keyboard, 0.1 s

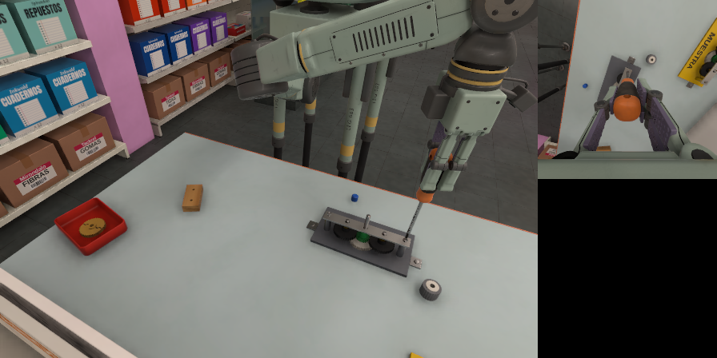R 261 304 395, 0 100 0, -8 0 -100, 29. Base. Camera 520, 0 63 78, 100 0 0

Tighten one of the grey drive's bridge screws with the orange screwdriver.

> a1 q13 x29
